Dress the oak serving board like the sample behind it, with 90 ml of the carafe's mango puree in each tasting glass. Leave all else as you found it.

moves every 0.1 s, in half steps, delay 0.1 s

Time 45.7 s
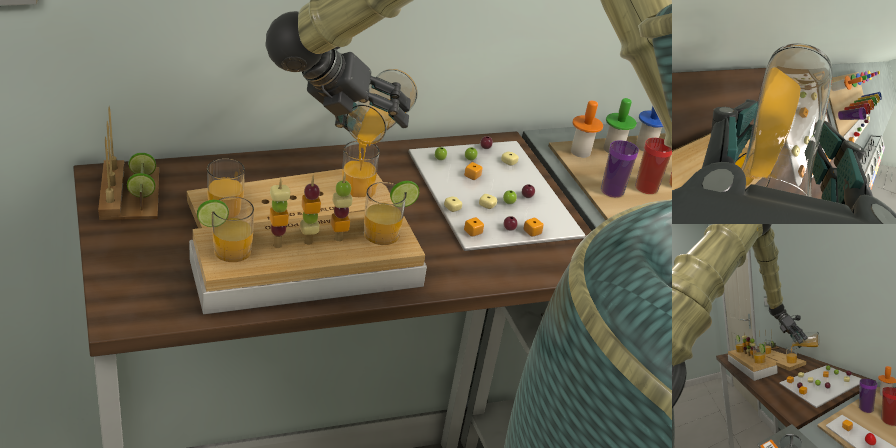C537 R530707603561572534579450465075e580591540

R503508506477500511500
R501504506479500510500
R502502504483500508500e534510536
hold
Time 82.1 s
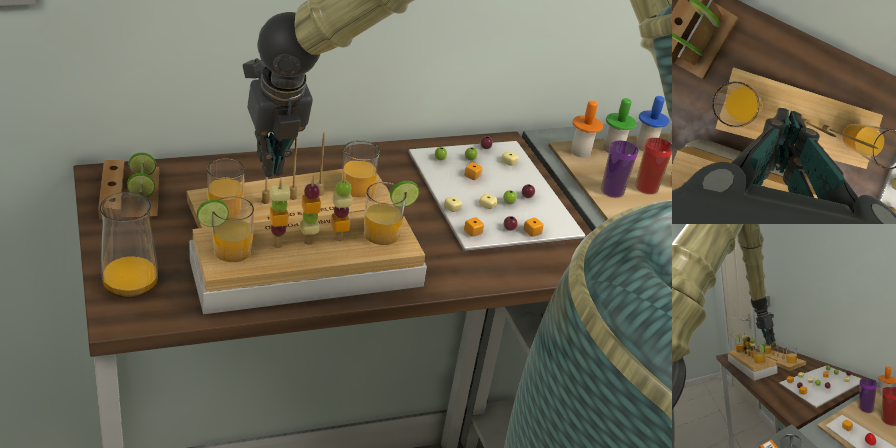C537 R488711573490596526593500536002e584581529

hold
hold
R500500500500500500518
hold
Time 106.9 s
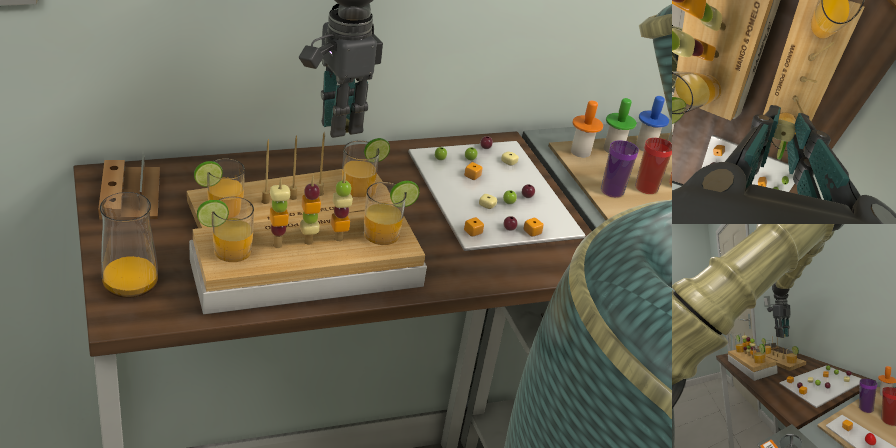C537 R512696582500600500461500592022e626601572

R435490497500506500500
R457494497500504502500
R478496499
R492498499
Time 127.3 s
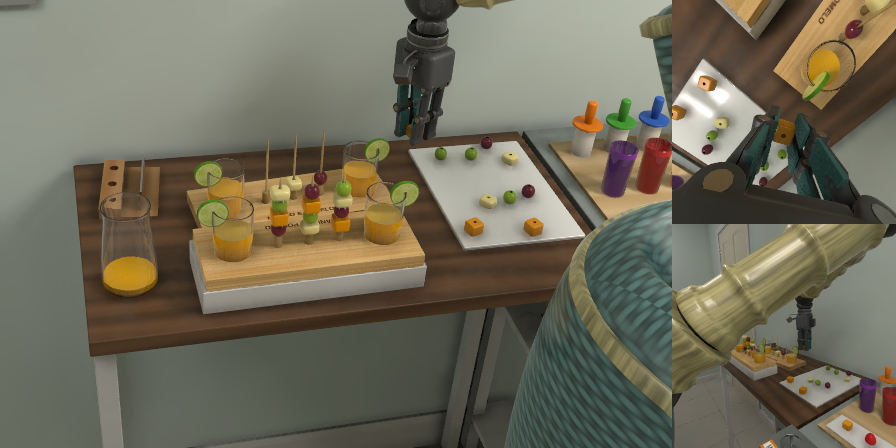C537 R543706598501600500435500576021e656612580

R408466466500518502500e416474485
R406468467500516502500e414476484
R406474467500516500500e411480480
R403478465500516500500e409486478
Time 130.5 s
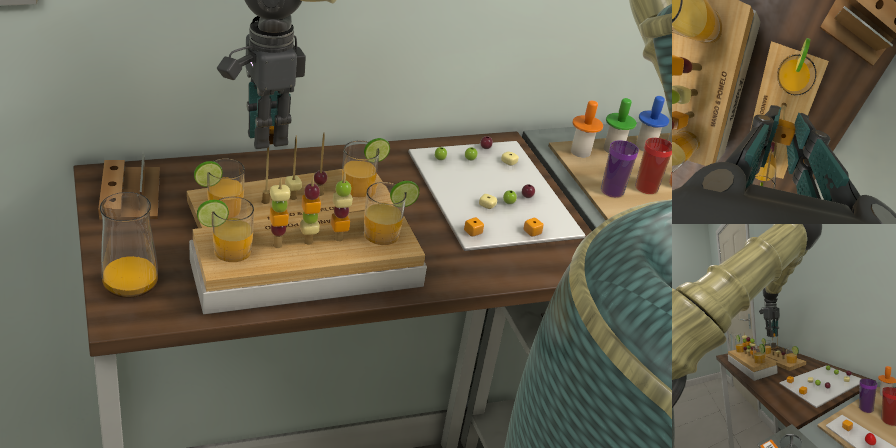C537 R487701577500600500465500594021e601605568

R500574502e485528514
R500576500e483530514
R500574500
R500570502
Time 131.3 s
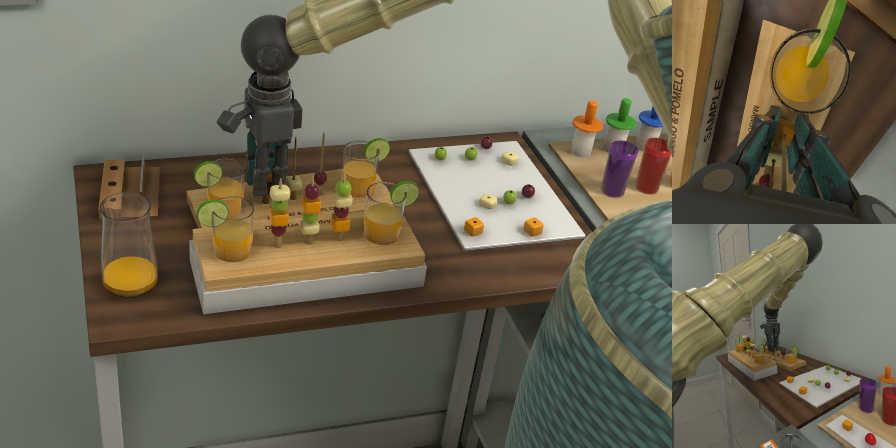C537 R486723577500600500465500594021e595614572

R500516500
hold
hold
R502508500
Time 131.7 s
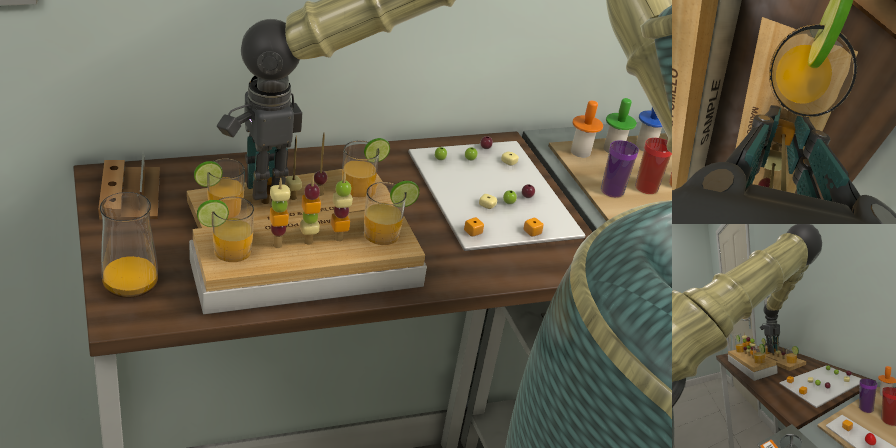C537 R486724577500600500465500594021e595614572

R502502500500500498511
R500500500
R500500500500500500500
hold
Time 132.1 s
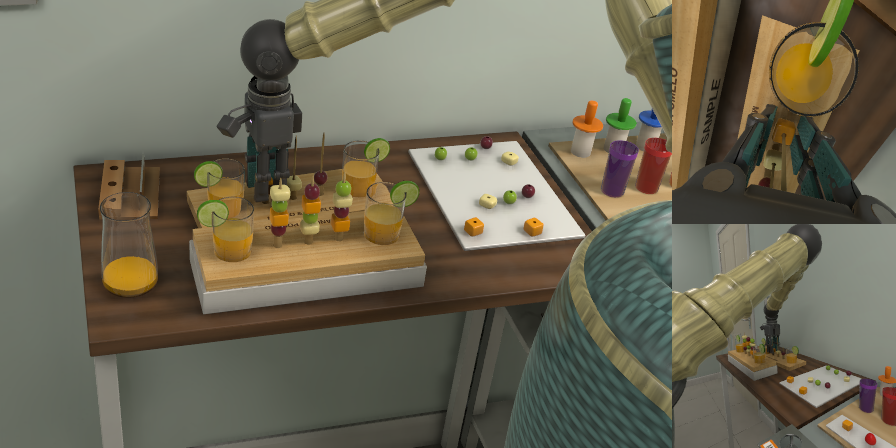C537 R487725577500600500465500594032e595614572

R500498500
hold
hold
hold
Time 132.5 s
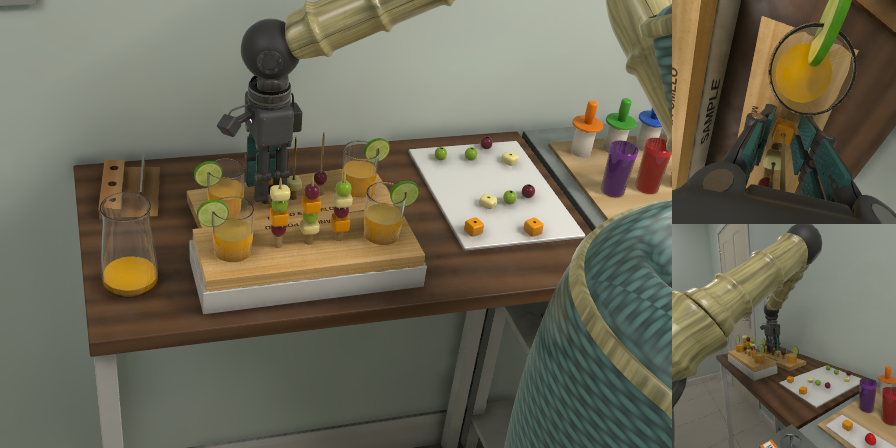C537 R487724577500600500465500594032e595614572

R500490500
R500478500e508496501
R502458500e514488498
R504438502e519476492
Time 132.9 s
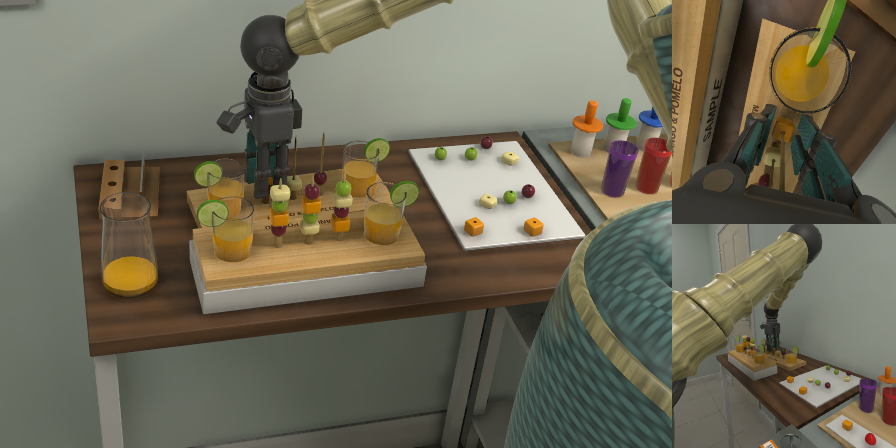C537 R486722577500600500465500594032e596613572

R508416503e527468489
R515404508e535464488
R528408517e545466493
R543422525e554472498
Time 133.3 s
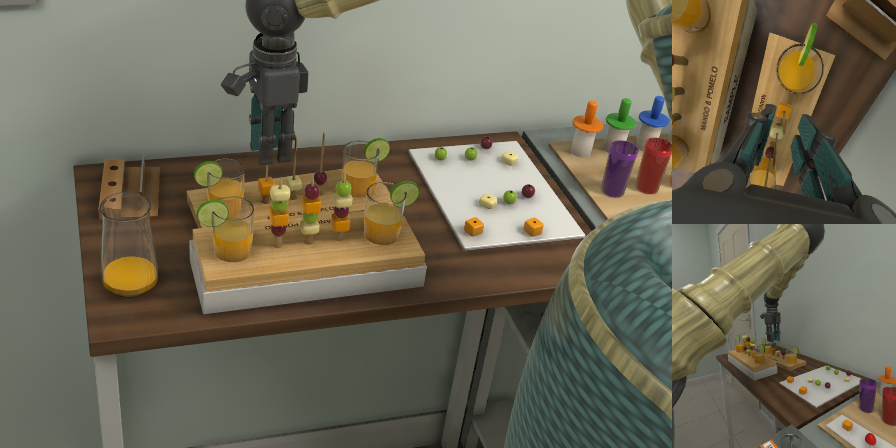C537 R489705578500600500465500594032e602607570

R561448537e565482507
R575472544e574490514
R584496549e579500519
R589512552e579506521
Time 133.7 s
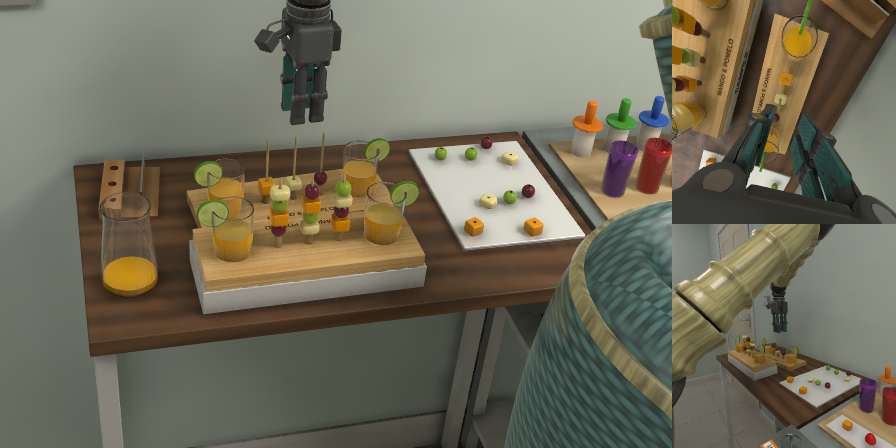C537 R501693586500600500465500594032e617602571

R589528552e577514523
R587534552e573518522
R584540551e571520520
R584542549e569522518
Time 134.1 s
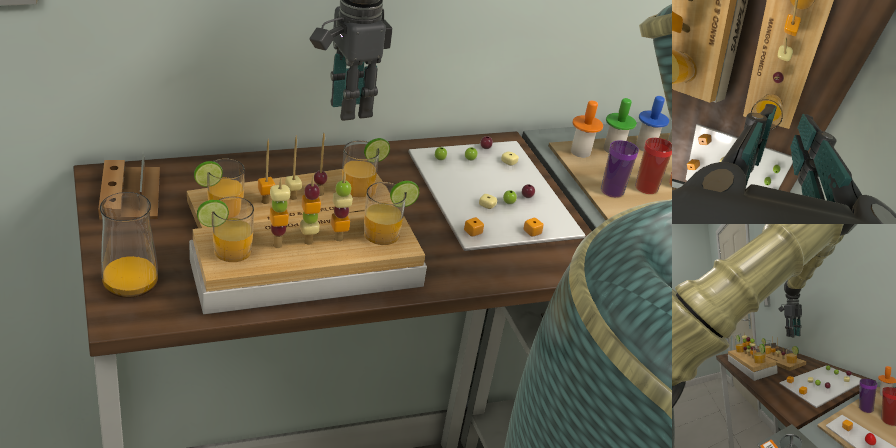C537 R521698598500600500465500594032e634605576

R584546549e567526519
R582550549e564530517
R580550547e562530515
R580550547e560530513
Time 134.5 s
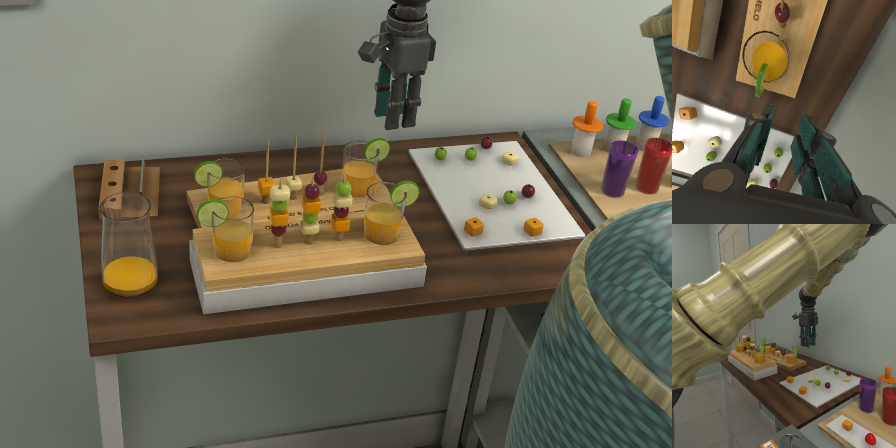C537 R539708609499600500465500594032e650611580

R575546544e556530512
R567542537e547528509
R547534527e533522506
R530524519500500500495
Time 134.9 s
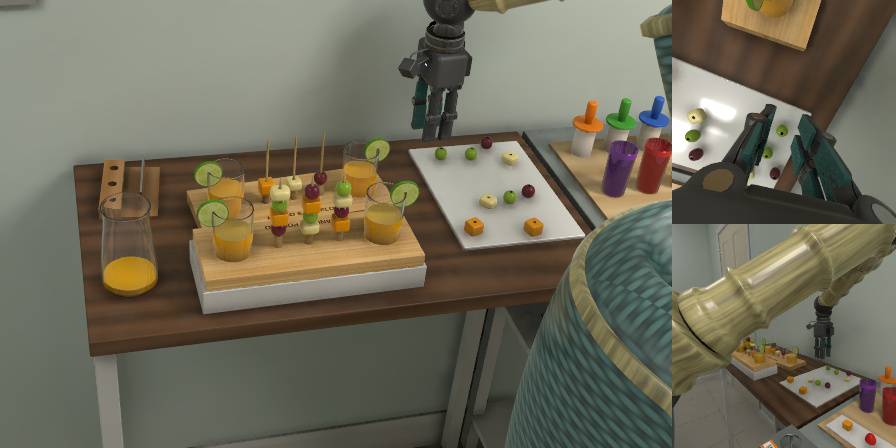C537 R556718619500600500465500594032e663618582

R515516508
R504510502
hold
hold
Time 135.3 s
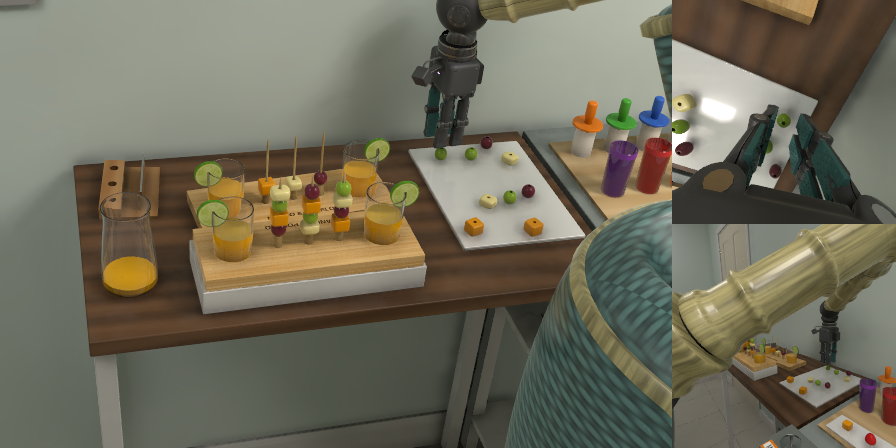C537 R560723622499600500465500594027e666620583

hold
hold
hold
hold
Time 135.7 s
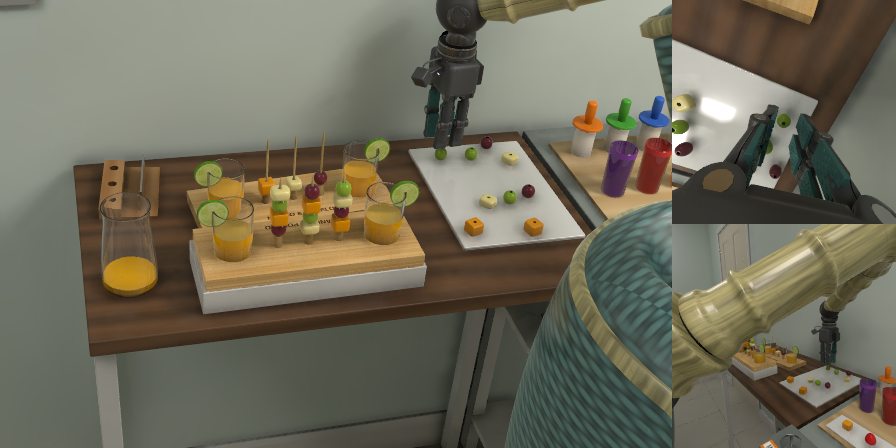C537 R560723622500600500465500594027e666620583

hold
R498500498
hold
hold
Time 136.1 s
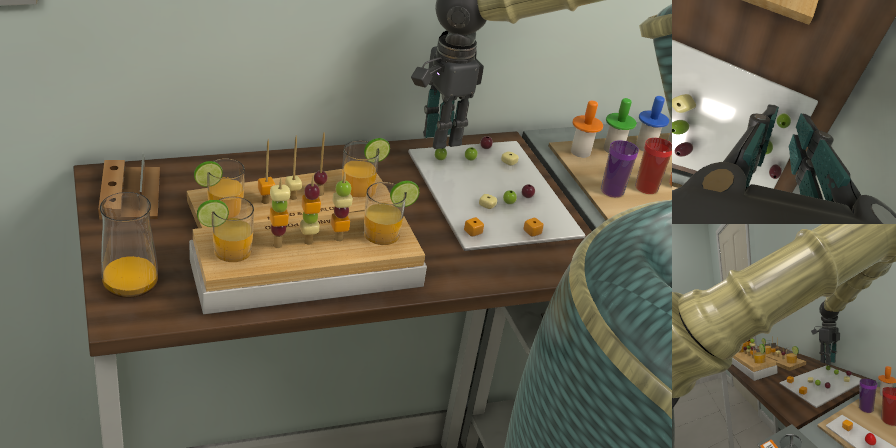C537 R560723622500600500465500594027e665620583

hold
R500506500
R500516500
R500530500
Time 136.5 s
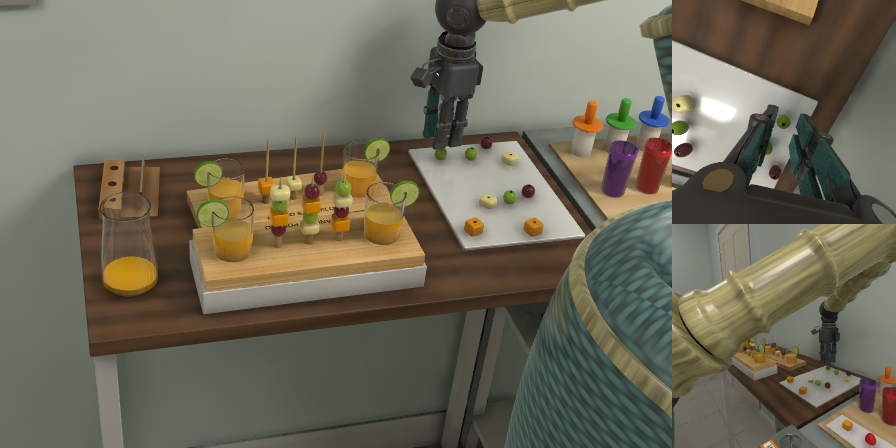C537 R560723622500600500465500594027e665620583

R500536498
R500532498
R500520500
R500510500
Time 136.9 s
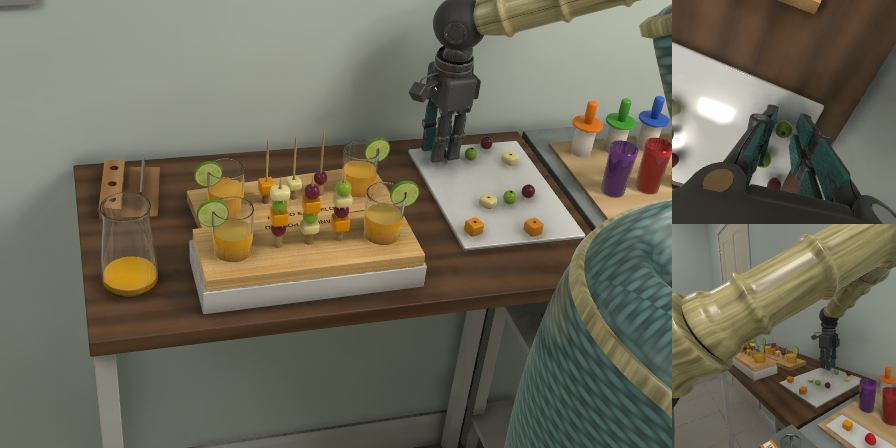C537 R560730622500600500465500594027e663622585

hold
hold
R500498498500500498482
hold
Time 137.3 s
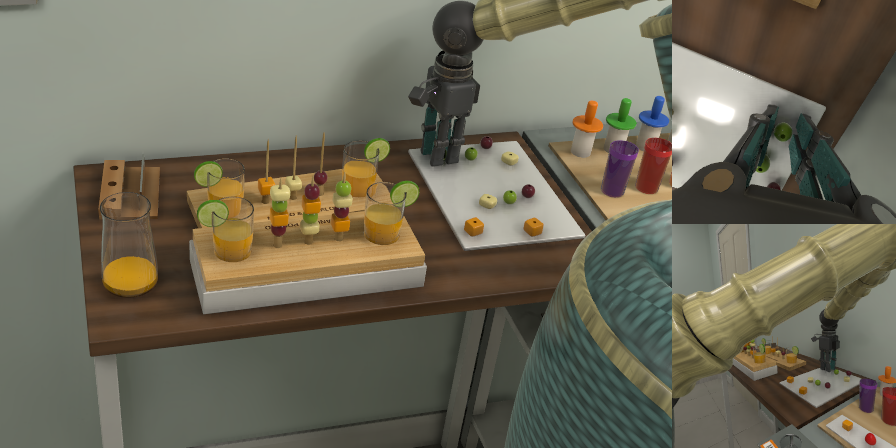C537 R560732622500600500465500594027e663623585

hold
hold
hold
hold
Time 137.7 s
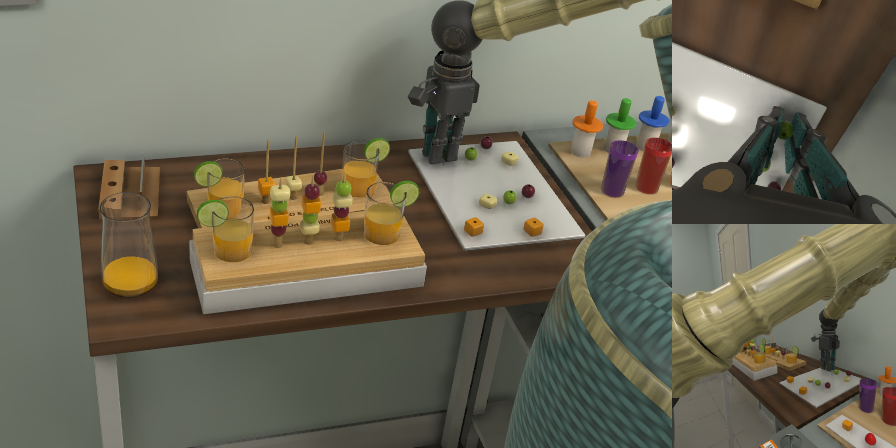C537 R560731622500600500465500594014e663622585

R500492498500500500494
R498484498e508500499
R494472497
R487464491
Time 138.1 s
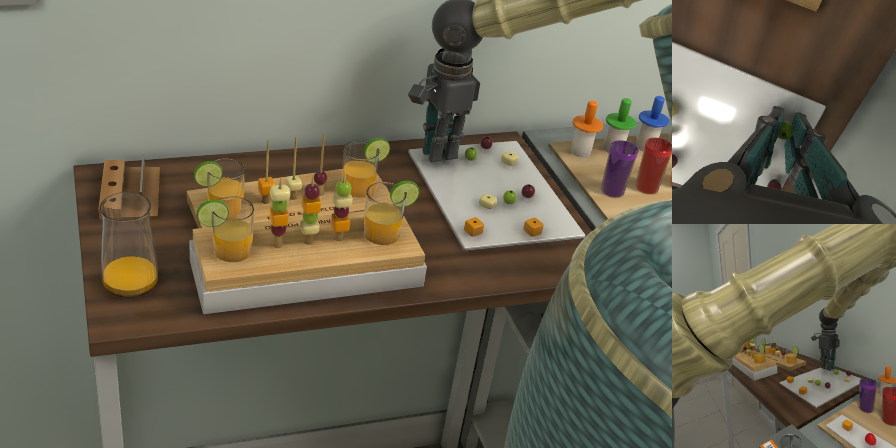C537 R560730622500600500465500594014e663622585

R472456481
R457450473
R442448464e463474490
R433448459e456472489
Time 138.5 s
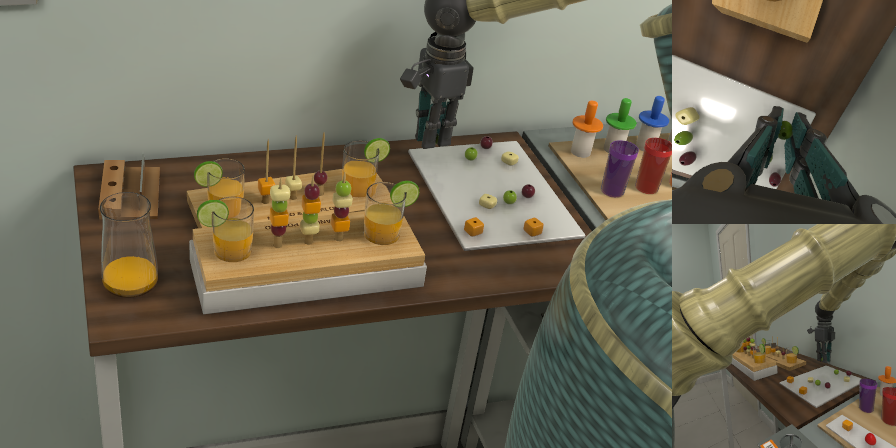C537 R554721618500600500465500594014e660617583

R429448456e450470488
R426446454e448470486
R426448452e446472484
R426452454e444474482
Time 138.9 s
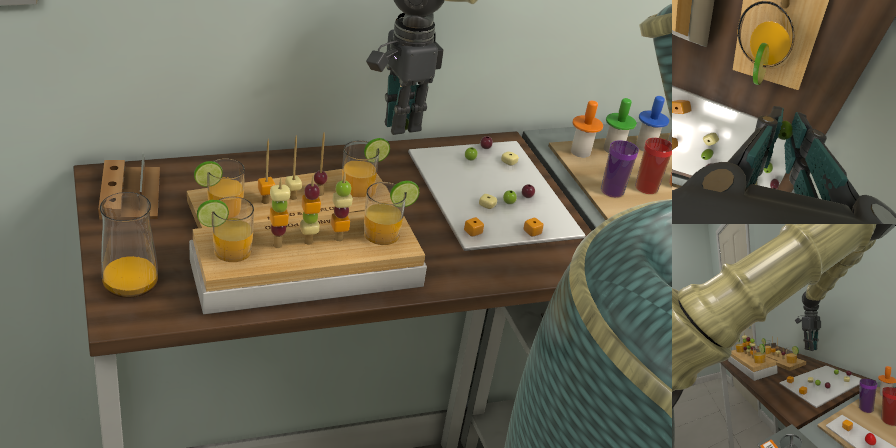C537 R539709608501600500465500594014e649611580

R424458452500500502500e440476483
R422460451e438478483
R420466451e433480481
R420474449e429486482
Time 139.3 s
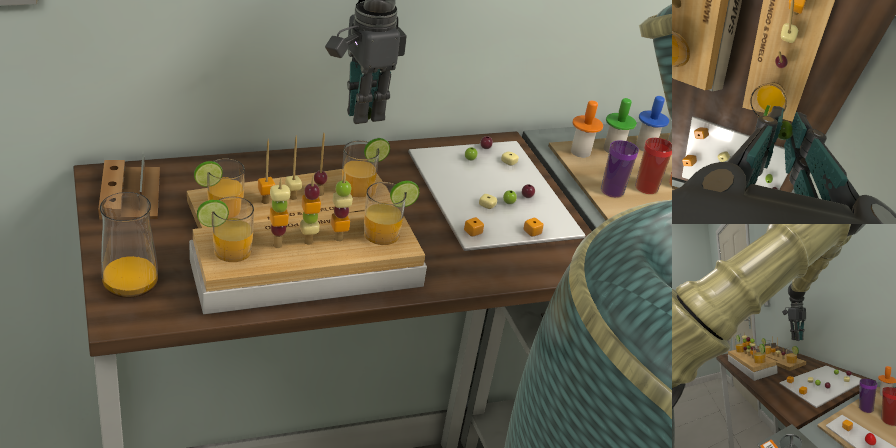C537 R522699598500600500465500594014e635605576

R420482451e429490482
R422490451e429494482
R431496458e438498485
R446502466e450502488
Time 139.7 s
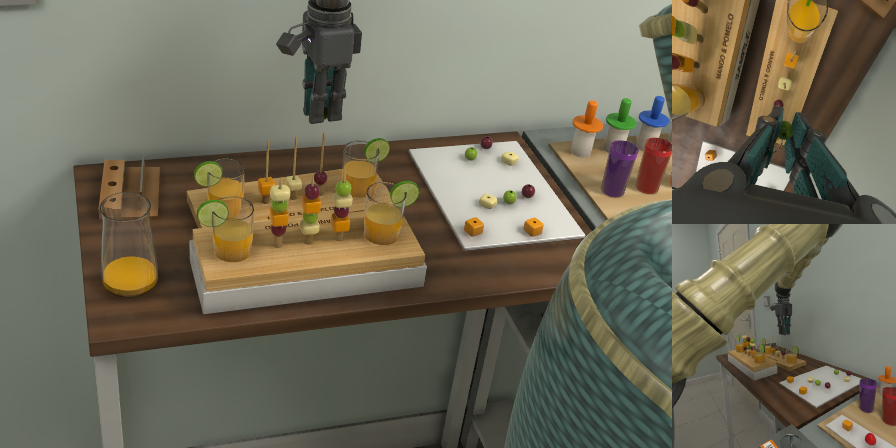C537 R505695587500600500465500594014e619603572

R465502478e469502491
R481502488e483502496
R491500495e494500499
Re498500500
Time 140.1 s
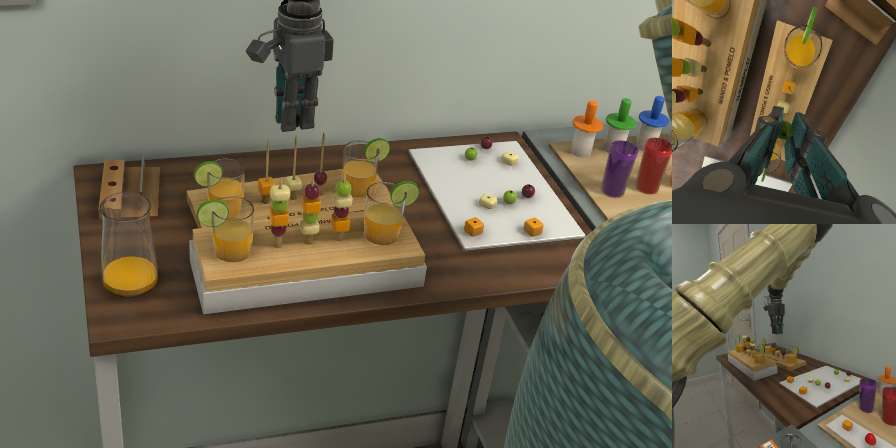C537 R496696581500600500465500594014e611603570

hold
hold
hold
hold
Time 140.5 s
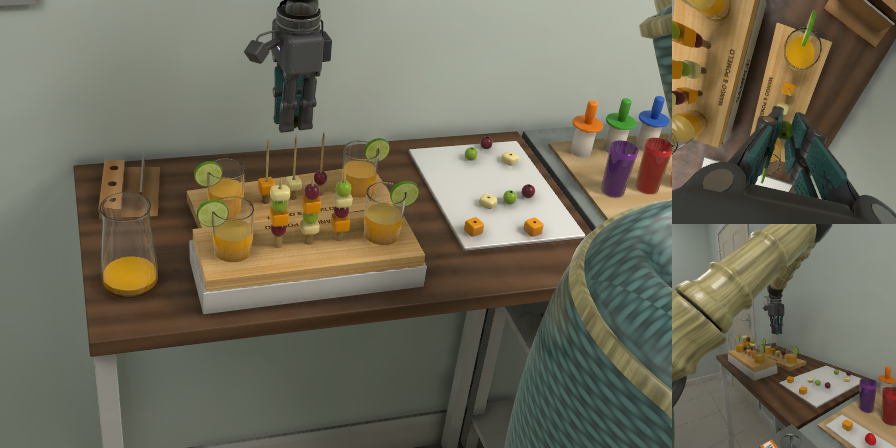C537 R496696581500600500465500594014e611603570

hold
R502500500
hold
hold
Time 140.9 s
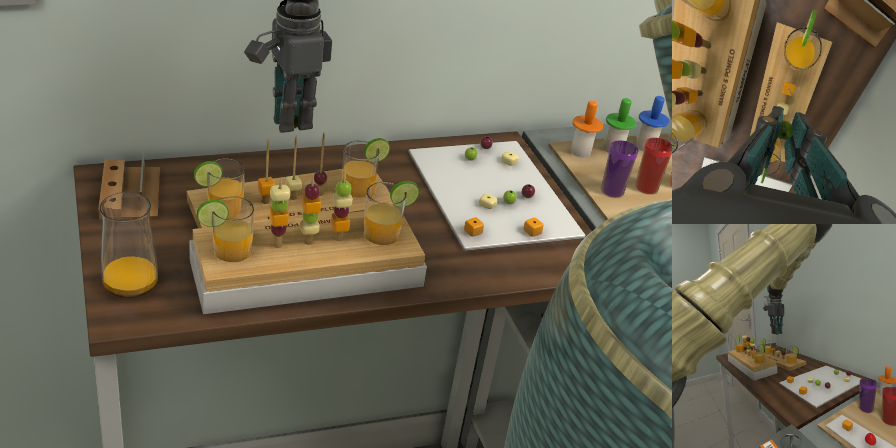C537 R496696581500600500465500594014e611603570

hold
R506504501
R512508501
R510510501
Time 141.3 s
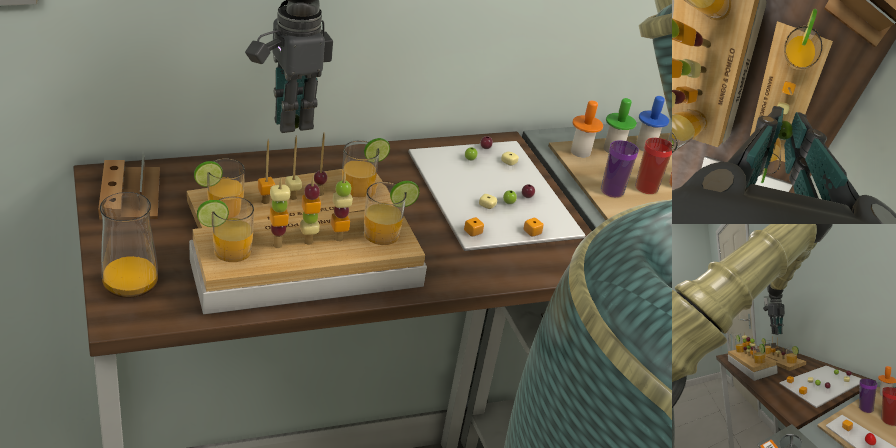C537 R497696581500600500465500594014e611603570

R504512500
R500516500
R498520500
R500526500
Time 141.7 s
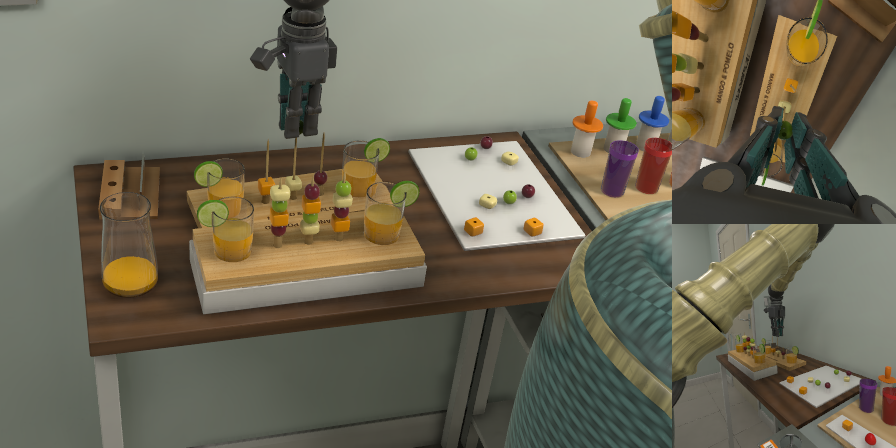C537 R498699581500600500465500594014e612603570

R500536498
R500548498e489520513
R500560500e488524516
R500562502e487524512
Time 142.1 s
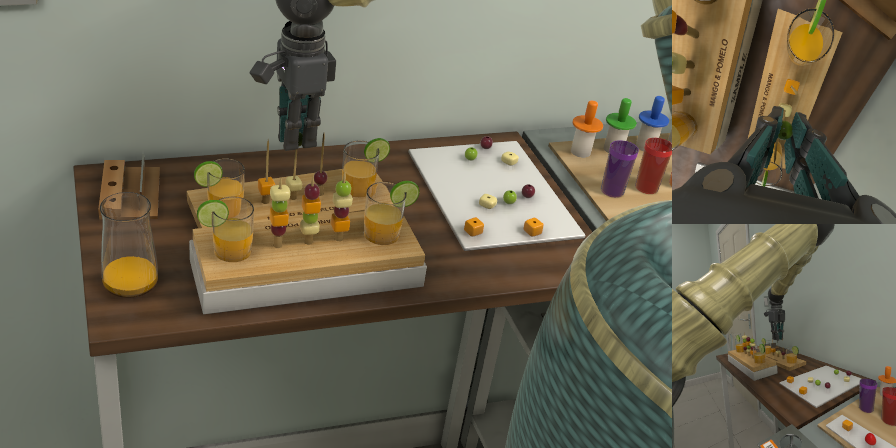C537 R498705581500600500465500594014e610606572

R500560498e485524512
R500556498e485522510
R500550500e487518508
R502542500e489516507
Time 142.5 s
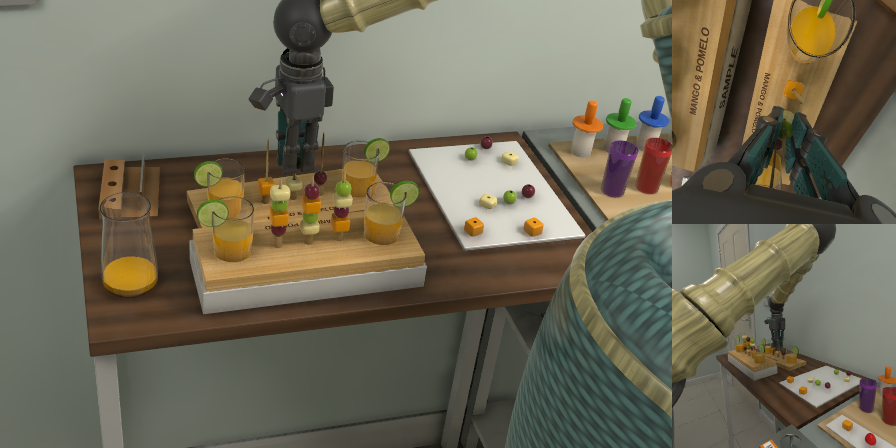C537 R498716581500600500465500594014e608610574

R502530500e493510507
R500518500e494508505
R500516500
hold
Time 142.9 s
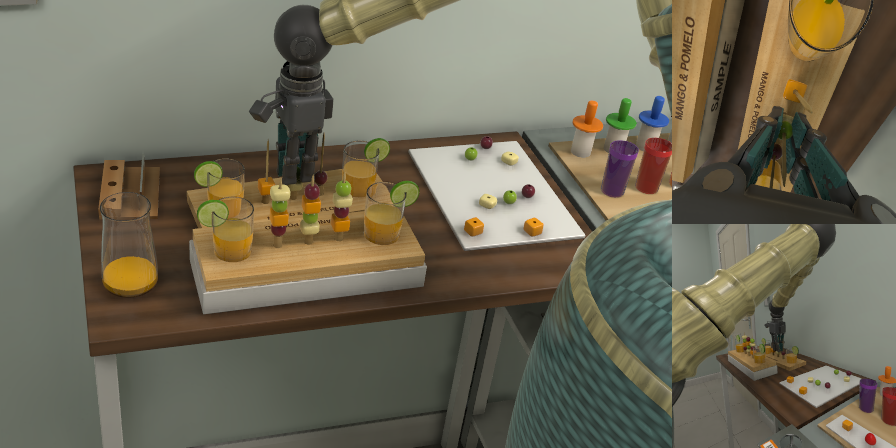C537 R498720581499600500465500594014e607611575

hold
R500508498
R500500498500500498517
hold
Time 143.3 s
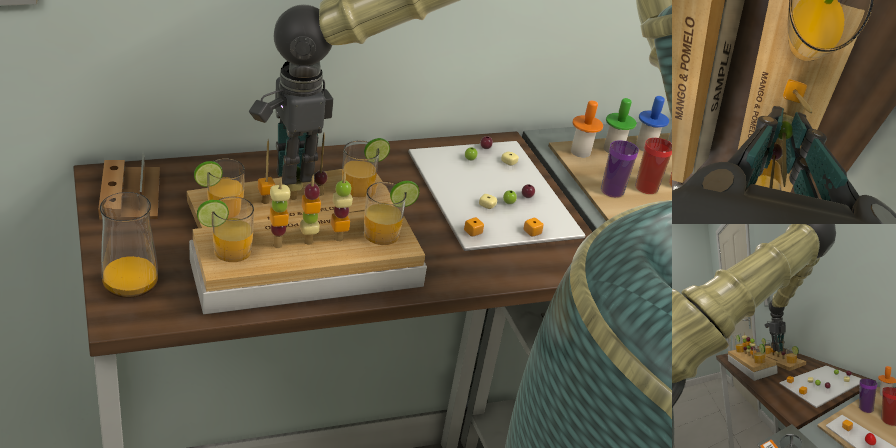C537 R498720581499600500465500594014e607611575

R500498500
hold
hold
hold
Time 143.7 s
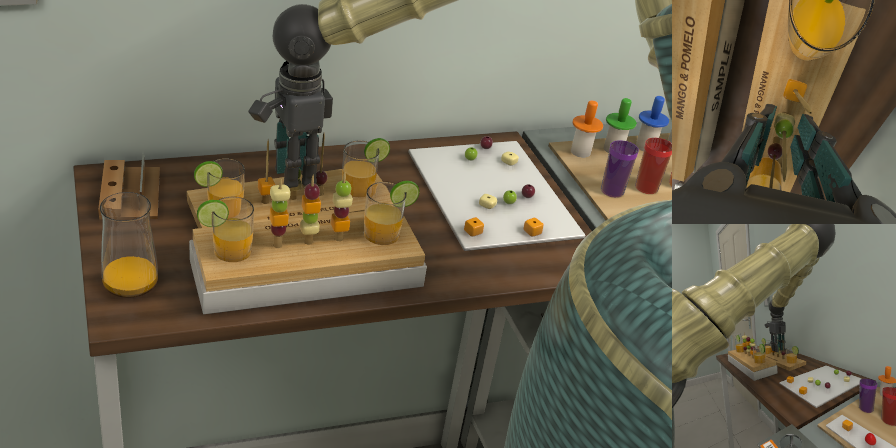C537 R498720582500600500465500594031e607611575

R500492498
R500482498
R500462500
R502442500
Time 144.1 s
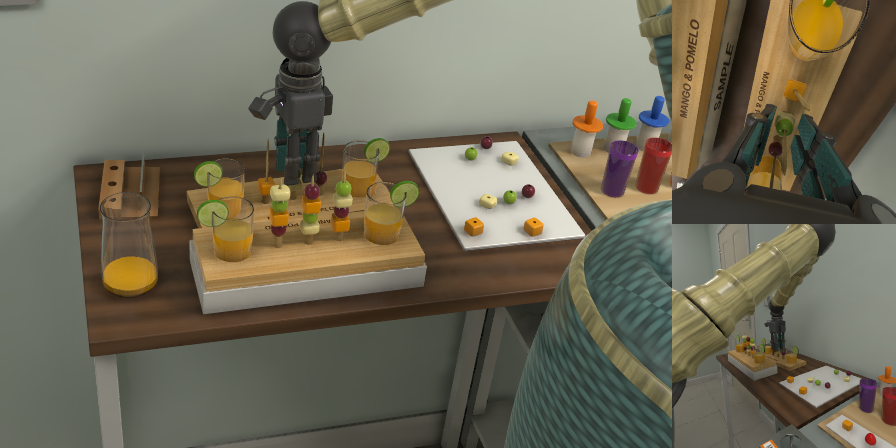C537 R498718581500600500465500594031e607610574

R506422497e527474489
R514412496e535470488
R526418495500498500500e543468487
R538432494500496500500e549470488
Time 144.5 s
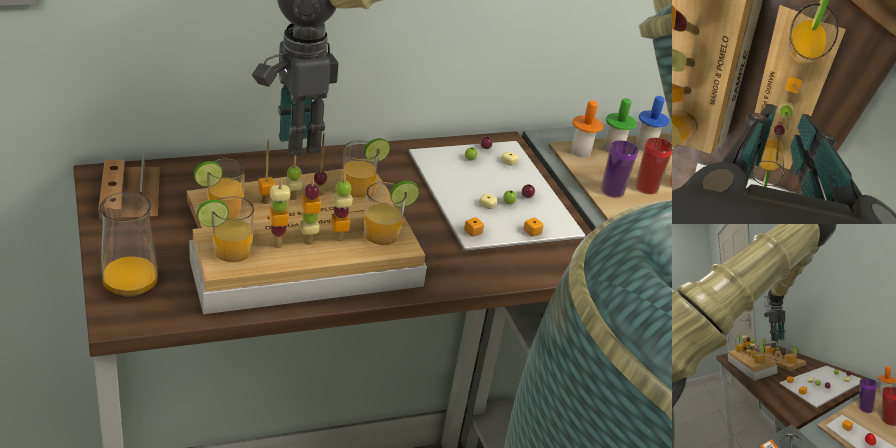C537 R499702581500600500465500594031e613604571

R553458490500496500500e560478495
R569484488500496500500
R583508486500494498500
R589522484500492498500
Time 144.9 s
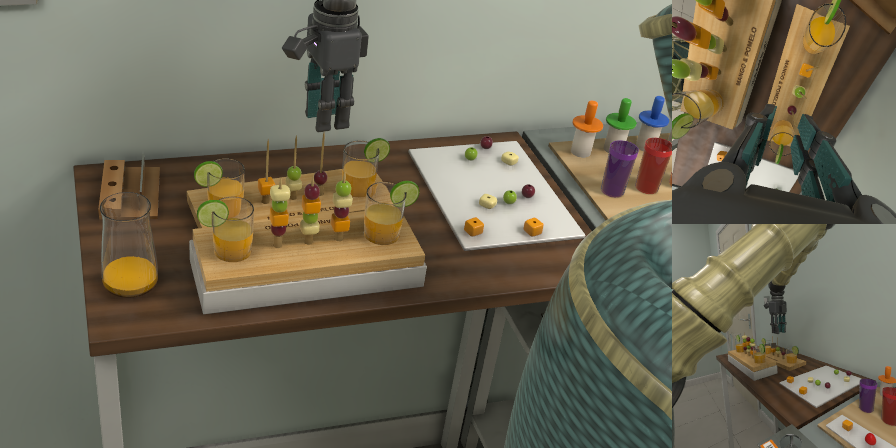C537 R511692579499600500462499593031e626599570

R590532482498492500500e584506511
R593536483498492500500e586512512
R593540485500492498500e582514509
R591540484500494498500e577514505
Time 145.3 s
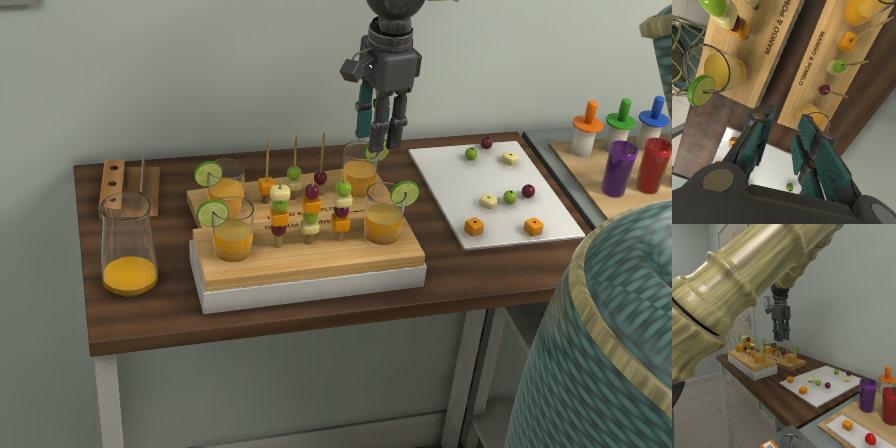C537 R531699576499600500457500590031e645599572

R589542482500494498500e577518505
R589542482500492498500
R589544484498492498500
R585544484498494498500
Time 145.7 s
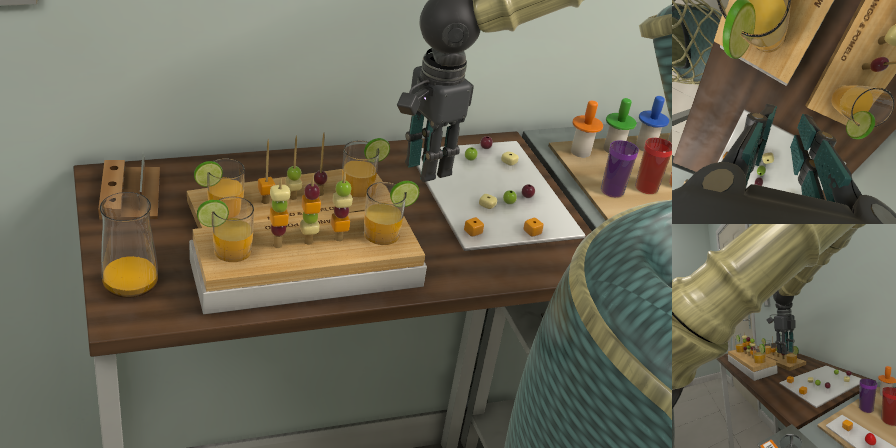C537 R551708572500600500452499588031e663603573

R569542486500494500500
R553540490e545526505
R532536494500498498500e523522509
R516532496500498498500
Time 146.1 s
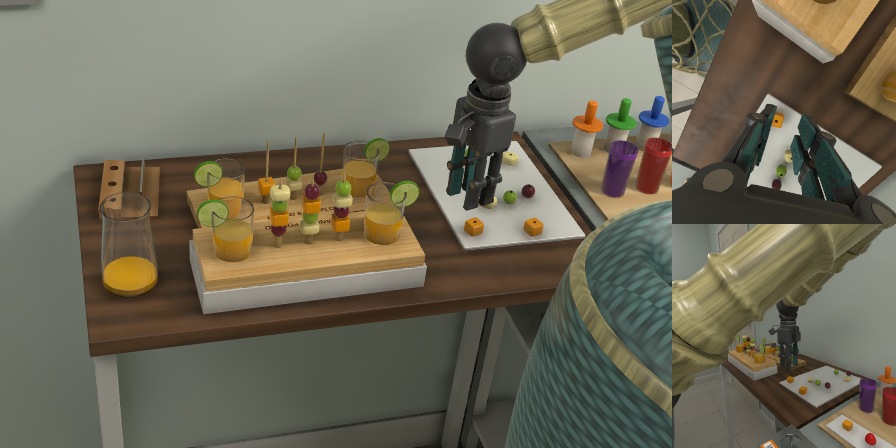C537 R567717570499600500448500586031e677609573

R504520498
R500510498
hold
hold
